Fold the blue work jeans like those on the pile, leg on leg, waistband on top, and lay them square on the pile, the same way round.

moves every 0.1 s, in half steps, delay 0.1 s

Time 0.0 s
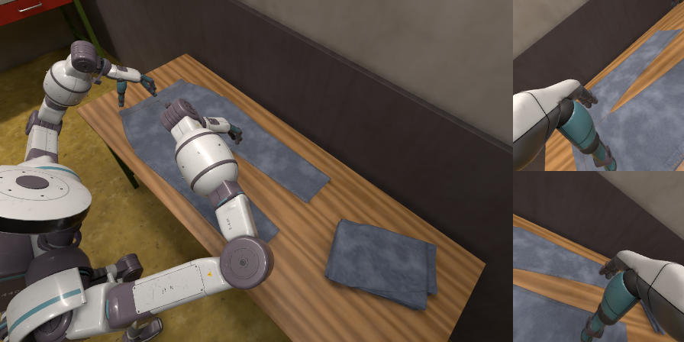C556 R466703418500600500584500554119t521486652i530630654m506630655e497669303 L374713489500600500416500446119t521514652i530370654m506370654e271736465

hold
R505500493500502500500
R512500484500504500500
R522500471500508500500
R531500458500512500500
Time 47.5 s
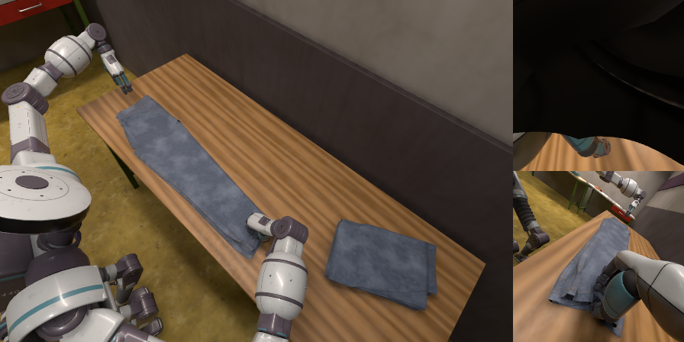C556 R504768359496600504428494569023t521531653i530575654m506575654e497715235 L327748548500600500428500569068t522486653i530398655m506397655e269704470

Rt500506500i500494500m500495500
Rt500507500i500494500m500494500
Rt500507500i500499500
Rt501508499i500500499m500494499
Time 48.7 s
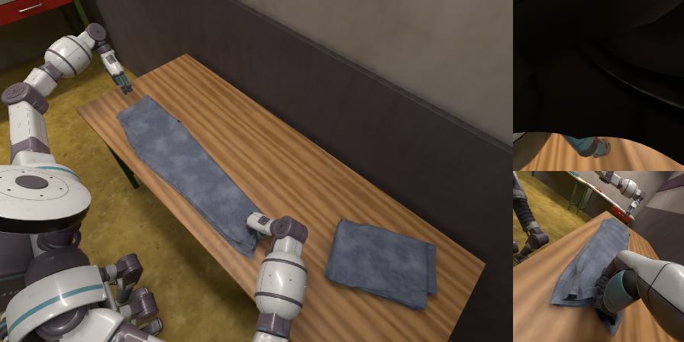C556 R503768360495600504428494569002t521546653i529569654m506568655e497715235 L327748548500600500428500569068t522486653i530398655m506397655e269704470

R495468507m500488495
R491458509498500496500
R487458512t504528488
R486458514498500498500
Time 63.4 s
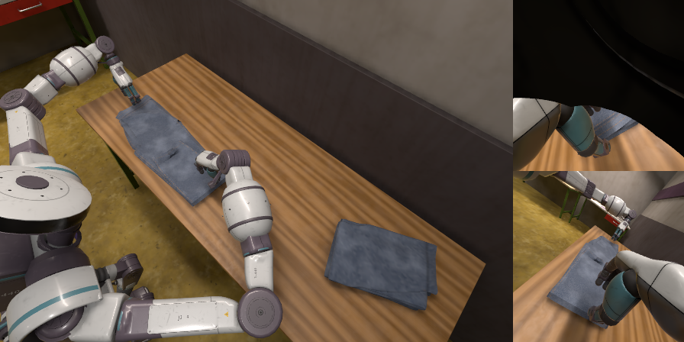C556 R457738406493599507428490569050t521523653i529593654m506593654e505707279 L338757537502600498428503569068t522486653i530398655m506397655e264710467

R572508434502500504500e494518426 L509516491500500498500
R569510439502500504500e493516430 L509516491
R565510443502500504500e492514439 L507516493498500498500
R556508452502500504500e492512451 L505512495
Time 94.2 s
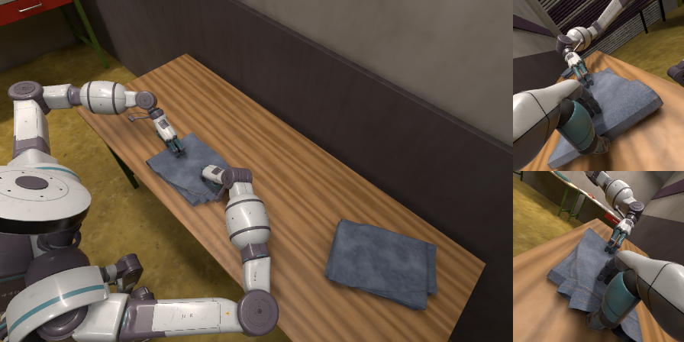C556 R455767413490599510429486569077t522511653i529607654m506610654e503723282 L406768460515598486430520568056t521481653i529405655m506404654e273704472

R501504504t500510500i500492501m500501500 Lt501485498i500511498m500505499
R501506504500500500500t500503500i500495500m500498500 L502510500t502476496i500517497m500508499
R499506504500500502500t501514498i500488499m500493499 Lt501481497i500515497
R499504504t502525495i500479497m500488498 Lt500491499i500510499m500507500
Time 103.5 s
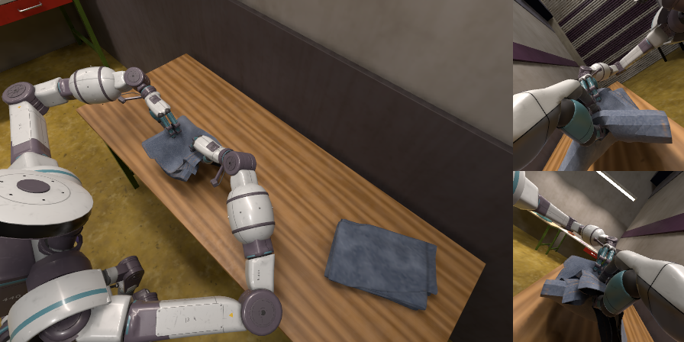C556 R446723421464586535437450560011t523547651i530577655m505579654e506722284 L414725450536587466437550559009t521456652i530426655m506426654e272702466

B500487505
B501485506
B501484506
B500482507
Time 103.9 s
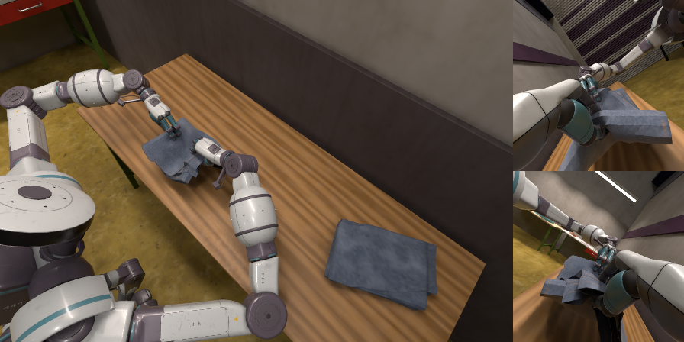C556 R448723418463586534436450558011t523547651i530577655m505579654e510722281 L415725446537587466436550558009t521456652i530426655m506426655e273702460

B500481507
B500479508
B500478508
B501476508
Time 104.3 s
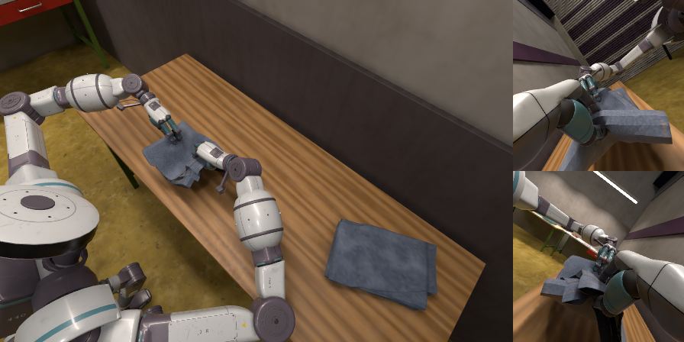C556 R450723413462586533435450557011t523547651i530577655m505579654e515722278 L417725440538587467434550556009t521456652i530426655m506426655e274702451

B501475509
B501474510
B500473510
B500472510
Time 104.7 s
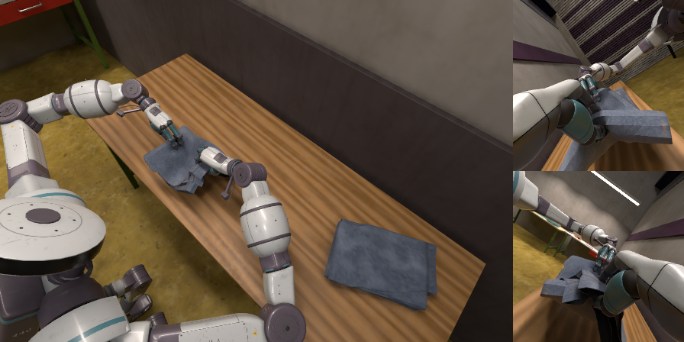C556 R453723406461586532433450555011t523547651i530577655m505579654e523722274 L420725433539587468433550555009t521456652i530426655m506426655e277702440

B500471511
B501469512
B501468512
B501467512
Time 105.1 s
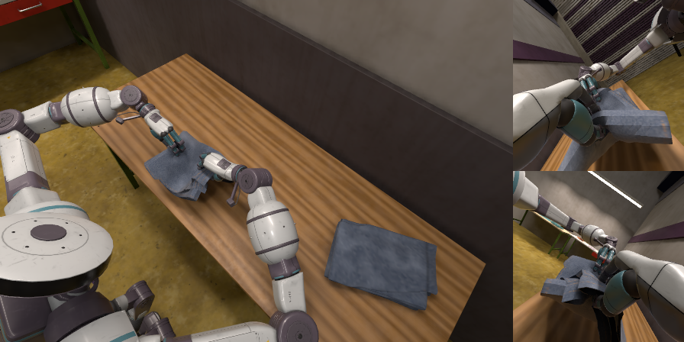C556 R456723400460586531432450553011t523547651i530577655m505579654e529722270 L422725426540586469431550553009t521456652i530426655m506426655e279702430

B501467512
B501466513
Lt504473489m501510495 B501465513
B500464513
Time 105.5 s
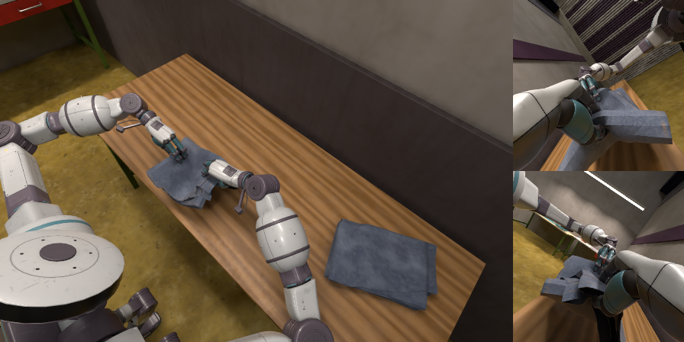C556 R461723393459586529430450550011t523547651i530577655m505579654e538722266 L426725417541587471429550550009t521456652i530426655m506426655e282702416

B500463514
B501462514
B501462514
B501461514
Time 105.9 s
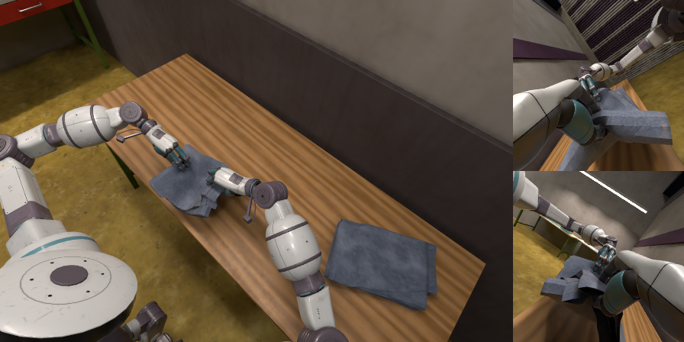C556 R467723383458586527427450547010t523547651i530577655m505579654e552722259 L431724406542587473427550547009t521456652i530426654m506426654e288702396

B501461515
B501461515
B501460515
B501459515
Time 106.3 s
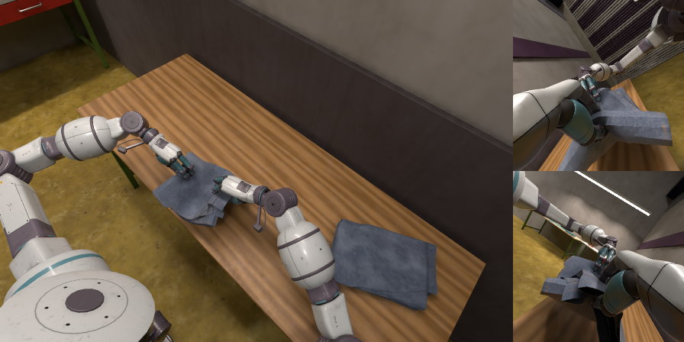C556 R474723375457586525425450544010t524547651i530577655m505579654e563722255 L436725396543586475425550543009t521456652i530427654m506426654e294702379

B501459515
B501459515
Rm501491497 B501459515
B501459515
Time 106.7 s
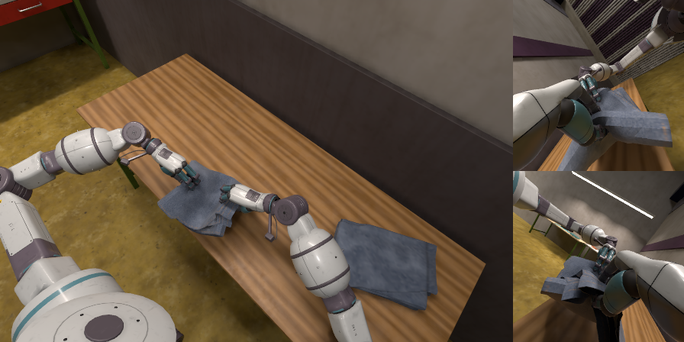C556 R481723366455586523423450540010t524547651i530577655m506578654e576722251 L442725385545587477423550540009t520456652i530427654m506426654e301702362

B501460515
B501460515
B501459515
B501459516
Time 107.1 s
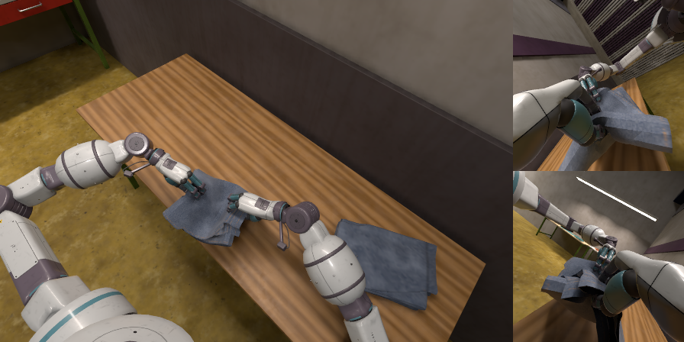C556 R487723359455586521422450537010t524547651i530577655m506578654e585722248 L448725377545587479422550537009t520456652i530427654m506426654e307702350

B501460516
B501460515
B501460514
B501461514
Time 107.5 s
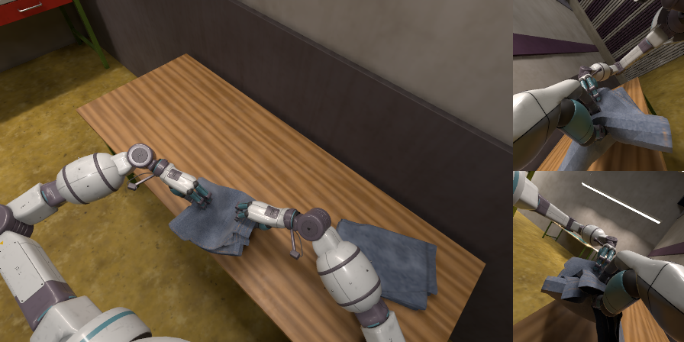C556 R495723351454586519420450533010t524547651i530577655m506578654e601722244 L455725366547586481420550532009t520456652i530427654m506426654e317702330

Ri499477492 B501461514
B501462514
Rm500491496 B501462514
Rt500524490 B501463514
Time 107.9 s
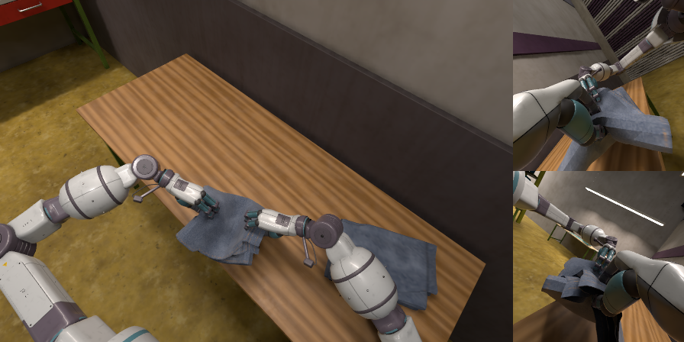C556 R503723343453586517419450529010t524547651i528577655m506577654e613722242 L462724357547587483418550529009t520456652i530427654m506426654e325702315

B501464514
B501465513
B500466513
B500466513
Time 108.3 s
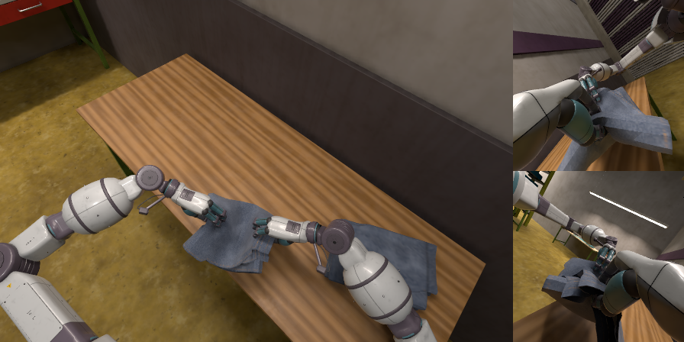C556 R510723337452586515418450526010t524547651i528577655m505577654e624722240 L469725350548587485417550526009t520456652i530427654m506426654e334702302

B501467512
B501468511
B501469511
B501471511
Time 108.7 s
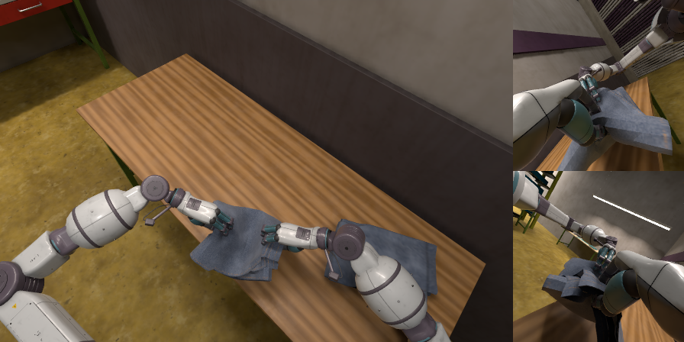C556 R516723333452586514417450524010t524547651i528577655m505577654e632722239 L474725344548587487417550523009t520456652i530427654m506426654e340702293

B500472511
B500473510
B500474510
B501475509
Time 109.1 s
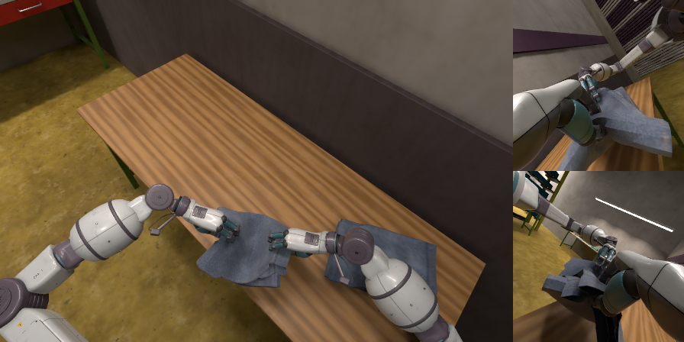C556 R522723328451586512416450521010t524547651i528577655m505577654e641722239 L480724338549587488416550520009t519456652i530427654m506426654e347702283

B501476509
B501478508
B500479508
B500480507
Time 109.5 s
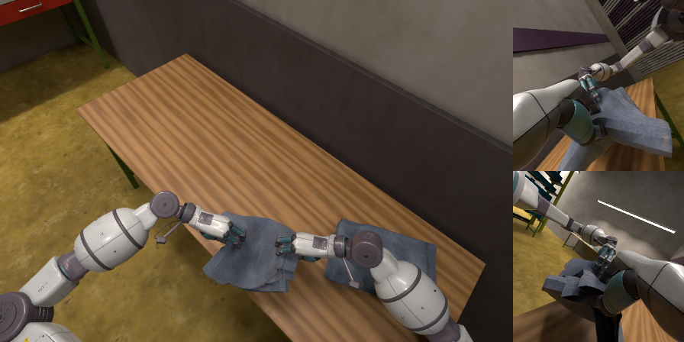C556 R527723324451586511416450518010t524547651i528577655m505577654e650722238 L485725333549587490415550518009t519456652i530427654m506426654e355702273

B500482507
B500484506
B500485506
B500486505
